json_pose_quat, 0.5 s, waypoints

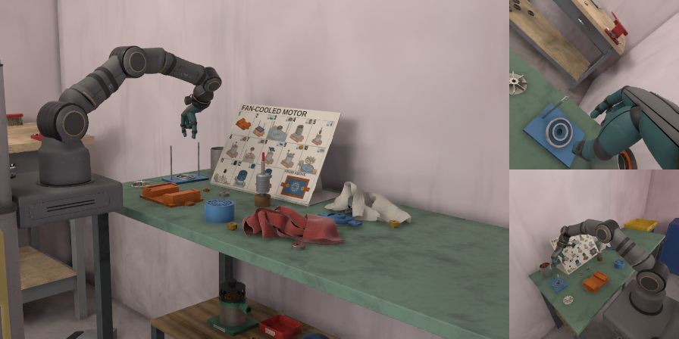R 576 154 167, -1 -1 -100, 8 100 -1, 27, tips 13 12 104, 13 66 105, 5 37 62. Base. Camera -630 -1519 463, 66 73 -20, 74 -67 1
{"arm": {"position": [0.576, 0.154, 0.167], "rotation": [0.003, -0.039, -0.999, 0.003], "gripper": 0.027, "thumb": [0.013, 0.012, 0.104], "index": [0.013, 0.066, 0.105], "middle": [0.005, 0.037, 0.062]}, "base": [0.000, 0.000, 0.000]}

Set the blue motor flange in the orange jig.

{"arm": {"position": [0.574, 0.154, 0.168], "thumb": [0.013, 0.013, 0.105], "middle": [0.005, 0.037, 0.063]}, "base": [0.022, 0.000, 0.020]}
